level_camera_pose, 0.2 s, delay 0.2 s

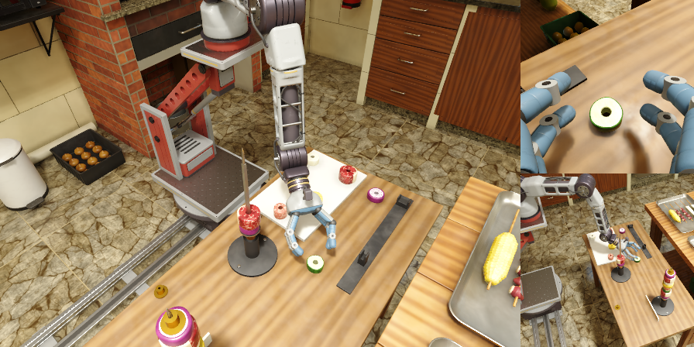R 108 752 535, 19 52 -83, -98 0 -22, 68, tips 19 -42 147, 18 42 146, -18 42 146, -18 -42 147. Base. Camera 826, -3 68 74, 100 4 0
R527688384519552417402500478068t500500500i500500500m500500500r500500500 B500500500

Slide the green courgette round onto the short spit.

R528689383520552417403500477067i500499500r500501500
